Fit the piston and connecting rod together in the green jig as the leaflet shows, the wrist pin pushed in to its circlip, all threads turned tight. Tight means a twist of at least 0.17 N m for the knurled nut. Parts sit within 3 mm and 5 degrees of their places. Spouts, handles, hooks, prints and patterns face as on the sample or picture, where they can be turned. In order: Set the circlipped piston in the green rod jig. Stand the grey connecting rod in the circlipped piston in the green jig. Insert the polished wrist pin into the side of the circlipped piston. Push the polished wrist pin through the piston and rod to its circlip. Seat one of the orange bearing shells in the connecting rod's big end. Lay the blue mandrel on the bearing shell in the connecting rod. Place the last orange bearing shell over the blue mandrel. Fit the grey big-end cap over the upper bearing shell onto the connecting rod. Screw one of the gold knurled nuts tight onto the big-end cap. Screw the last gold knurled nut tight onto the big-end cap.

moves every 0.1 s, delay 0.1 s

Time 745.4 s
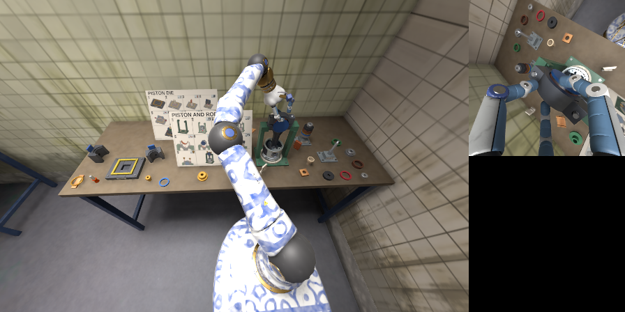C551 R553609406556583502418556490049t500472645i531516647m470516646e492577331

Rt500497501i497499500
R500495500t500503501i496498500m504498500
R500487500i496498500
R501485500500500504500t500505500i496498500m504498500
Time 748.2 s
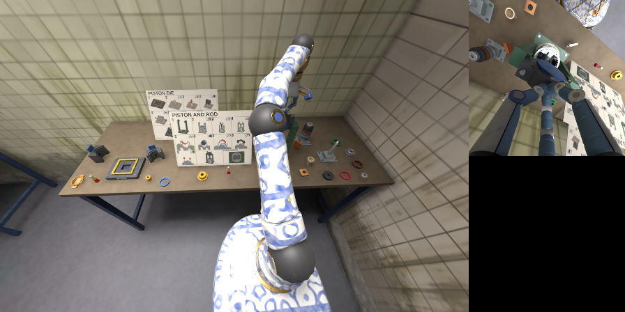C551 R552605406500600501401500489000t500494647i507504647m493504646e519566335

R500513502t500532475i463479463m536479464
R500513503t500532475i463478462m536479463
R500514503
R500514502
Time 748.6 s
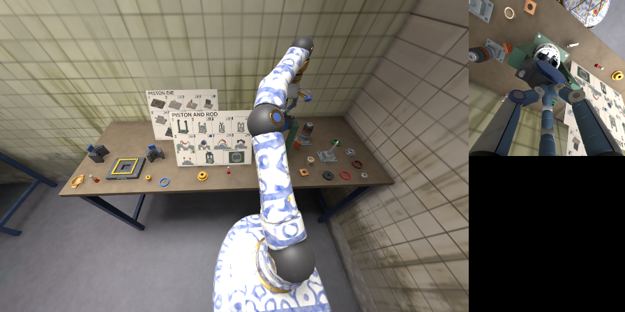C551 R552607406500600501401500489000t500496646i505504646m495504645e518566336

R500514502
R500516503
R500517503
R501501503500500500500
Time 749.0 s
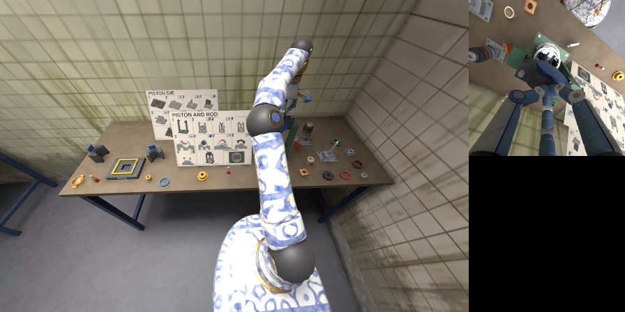C551 R552608406500600502401500489000t500496646i505504645m495504645e518566336

hold
hold
hold
hold
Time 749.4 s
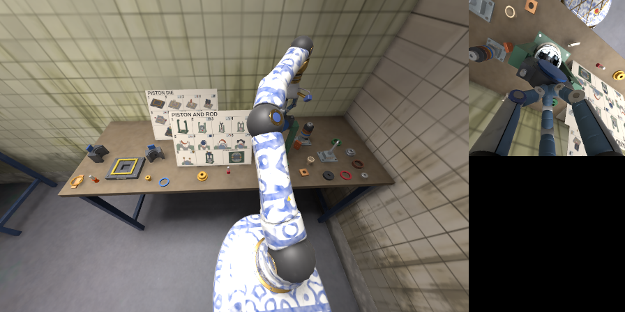C551 R552607406500600502401500489000t500496646i505504646m495504645e518566335

R500502500
hold
R500496500499500500500t500525481i469481470m530482471
R500486500t500504493i489493489m510494489
R500480500t500481500i514507500m486508500
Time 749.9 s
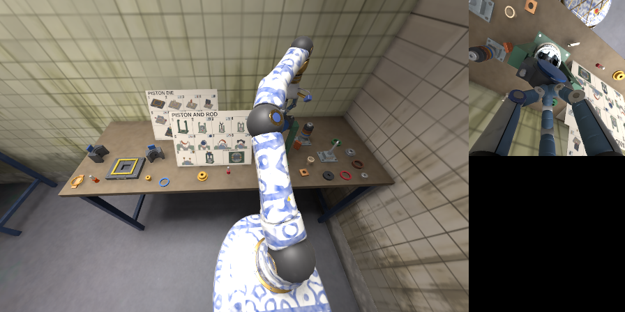C551 R552606406500600501401500489000t500496646i505504646m495504645e520566335

R500480500t500478500i522513501m479513502
R500487500t500477502
R500494500i513508502m487508502
Rm495502501
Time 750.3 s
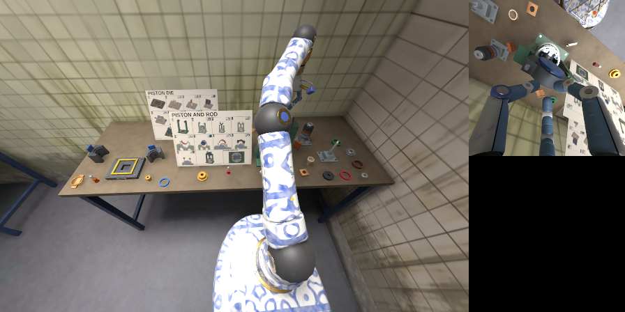C551 R552599406500600501401500489039t500473646i524515646m477515647e523565335

Rt500499500
hold
Ri500499500
hold
Rt500501500m501499499 B504498500
B510494500
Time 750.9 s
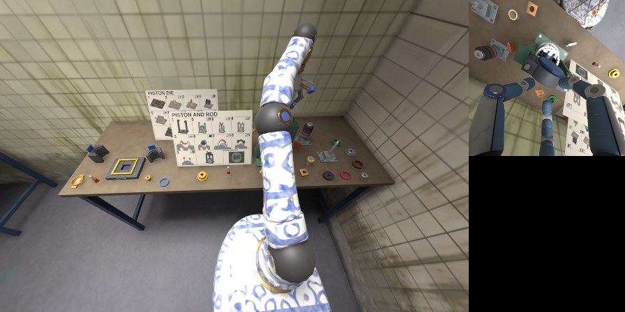C551 R552599406500600501401500489044t500470646i526515647m474516647e523565336

B516490500
B522487500
B527484500
B532481500
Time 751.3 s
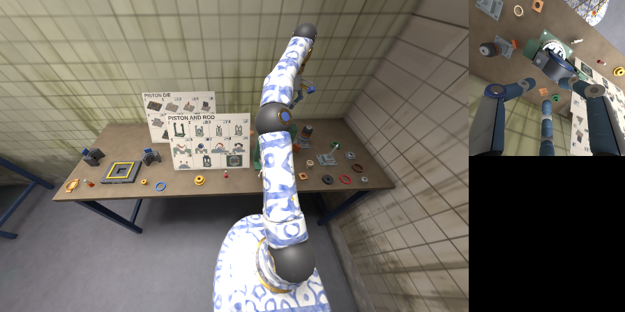C551 R552599406500600501401500489043t500471646i526515647m475515646e523565335

B536479500
B539477500
B541476500
B542476500
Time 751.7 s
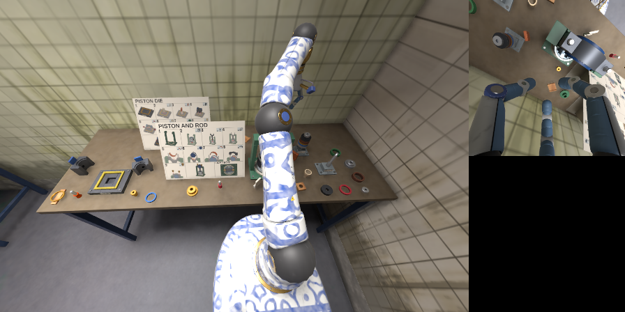C551 R552599406500600501401500489043t500471646i526515647m475515646e523565335

B541476499
B540476499
B538478500
B534480500
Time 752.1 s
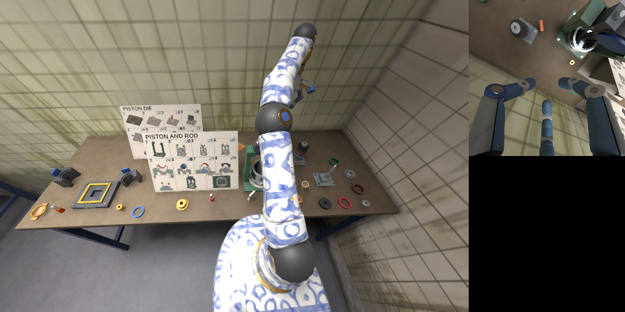C551 R552599406500600501401500489043t500471646i526515647m475515646e523565335

B530482500
B525485500
B520489500
B513492500
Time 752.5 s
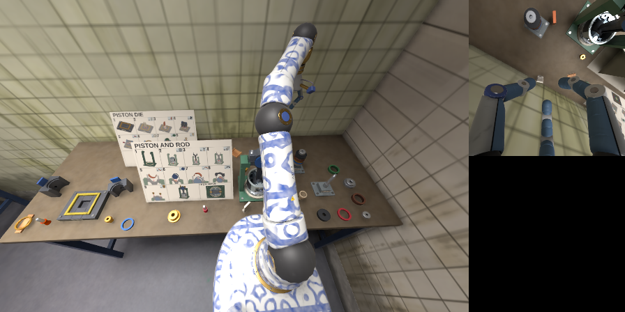C551 R552599406500600501401500489043t500471646i526515647m475515646e523565335

B507496500
hold
hold
hold
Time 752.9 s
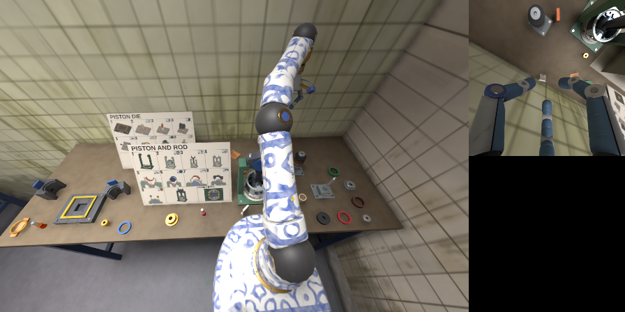C551 R552599406500600501401500489043t500471646i526515647m475515646e523565335

hold
R496507497500495500500
R490514493500490500500
R483522488500484500500
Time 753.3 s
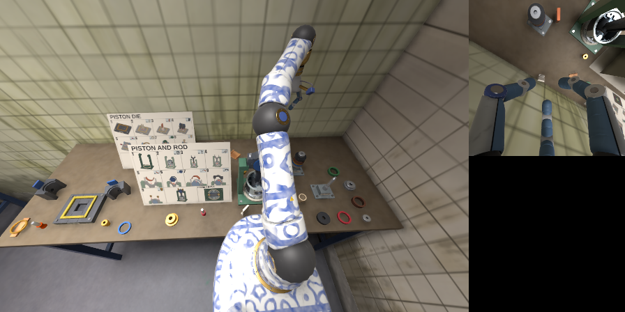C551 R550602405500600501402500482043t500471646i526515647m475515646e519564334

R480529485500479500500
R477534482499476499500
R475536481499474499500
R475537481500473500500
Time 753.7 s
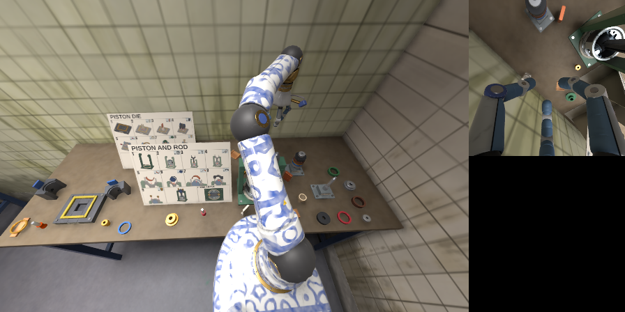C551 R541616398500600501413500450043t500471646i526515647m475515646e504561325

R475537482500474500500
R475537482499474499500
R474537482499473499500
R475536481500473500500
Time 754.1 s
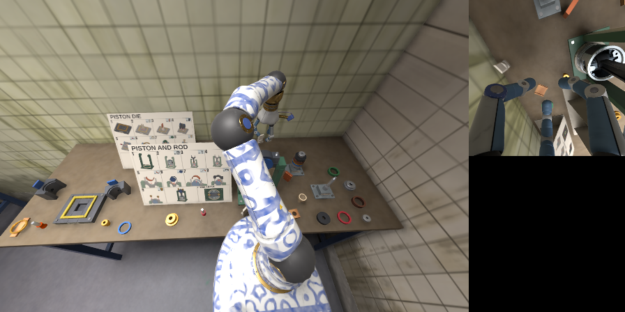C551 R530632390500600500439500421043t500471646i526515647m475515646e495558317

R475537481500474500500
R475537482499474500500
R475537482499474500500
R476536482500474500500
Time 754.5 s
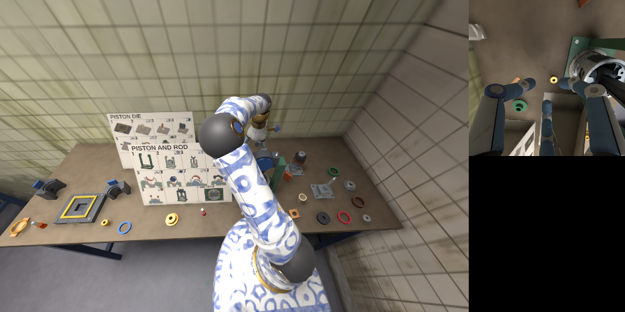C551 R519649382500600500474500404043t500471646i526515647m475515646e490557312

R478534483500476500500
R482531487500479500500
R487527491500483500500
R493521494500489500500
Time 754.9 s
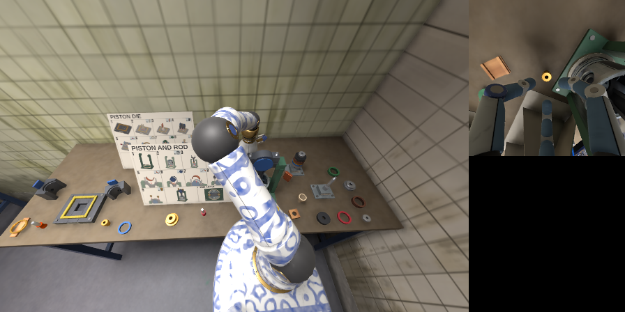C551 R512662376501600500505500400043t500471646i526515647m475515646e488558310

R497516497
R499509499
R500503500500500501500
hold
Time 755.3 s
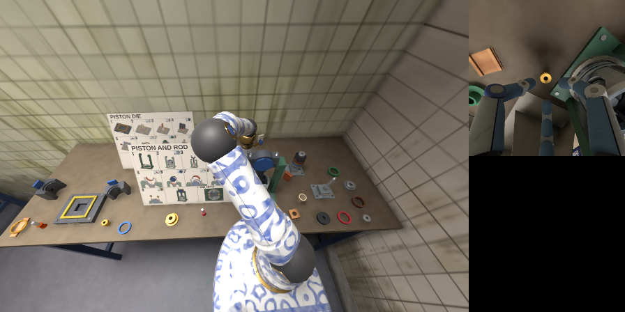C551 R511667375500600500509500400043t500471646i526515647m475515646e487559312

hold
hold
R499509500
R498519500501500501500
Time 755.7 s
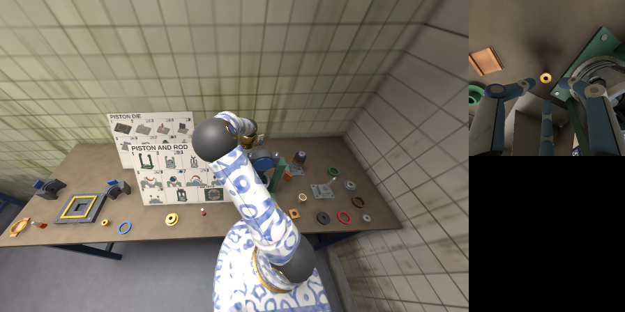C551 R510668375500600500509500400043t500471646i526515647m475515646e487560313

R499525500
R500525500
R500523500
R500519500
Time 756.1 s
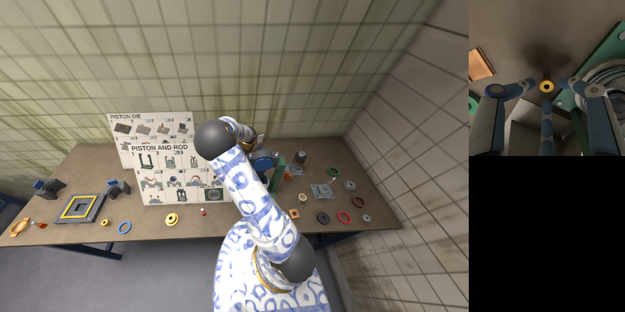C551 R510678375499600501509501400043t500471646i526515647m475515646e487564317

R500511500
R500504499
hold
Rt500501500i498499500m502499500
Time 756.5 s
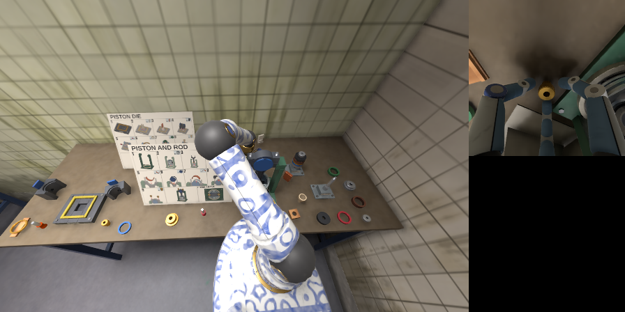C551 R510682375499600501509501400043t500471646i526515647m475515646e487566318

Rt500507500i493496500m506496500
Rt500511500i490494500m510494500
Rt500511500i490494500m510494500
Rt500510500i490494500m509495500
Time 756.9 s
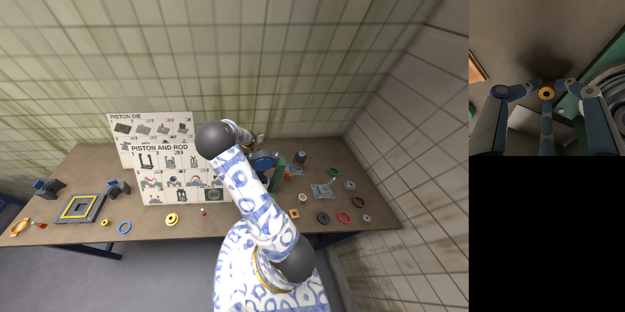C551 R510681375499600501509501400025t500480646i518510647m482510647e487566318

Rt500502499i495497498m504498498
Rt500506496i490494493m510494494
Rt500511493i484490489m516491489
Ri485491491m515492491
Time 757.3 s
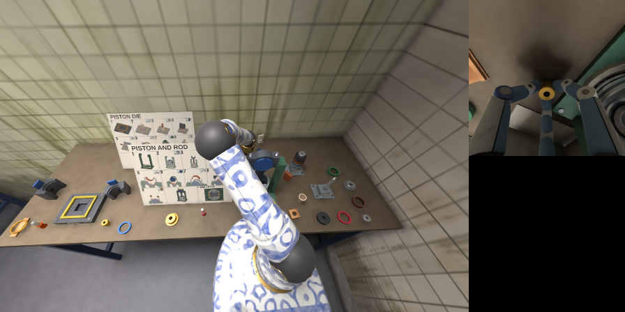C551 R510682375499600501509501400022t500481646i516509646m484509646e487566318

Ri485492492m514493492
Rm513493493
hold
hold
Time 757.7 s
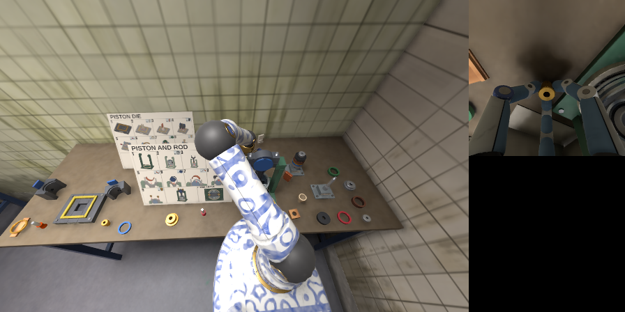C551 R510682375499600501509501400021t500481645i516509646m484509645e487566318

R500489500
R500478500500501500500
R500469500500508500500
R500463500500516500500e496488482
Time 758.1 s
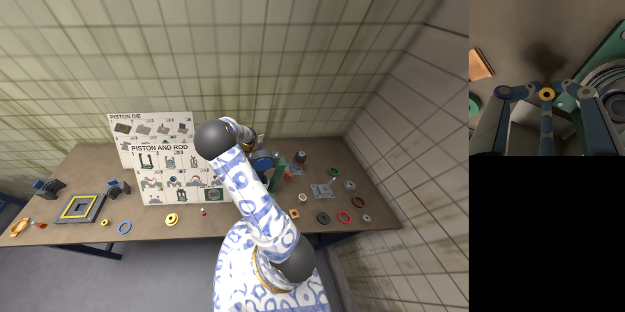C551 R510674375499600501505501400021t500481645i516509646m484509645e487562315

R500459500500521500500e494489481
R500458500499524500500e496490482
R500459500499525500500
R500459501499525500500
